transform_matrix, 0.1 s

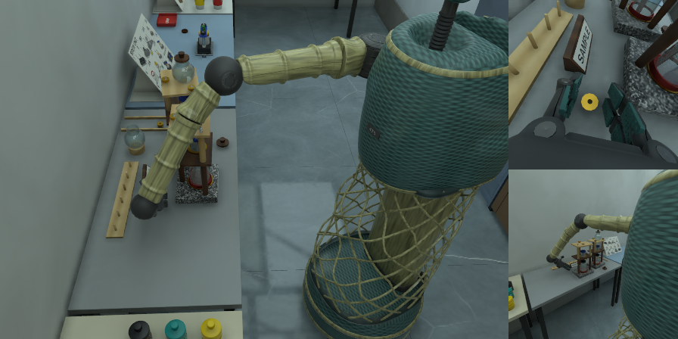R 841 -337 776, -28 -69 -67, -93 37 0, 47. Base. Camera 993 786 1972, -32 -65 -69, -91 42 2
matrix: -0.253 -0.927 -0.276 0.841 -0.625 0.375 -0.685 -0.337 0.739 -0.001 -0.674 0.776; gripper: 0.047
base: 0.000 0.000 0.000

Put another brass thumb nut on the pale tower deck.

matrix: -0.253 -0.927 -0.276 0.843 -0.625 0.375 -0.685 -0.337 0.738 -0.001 -0.674 0.776; gripper: 0.015
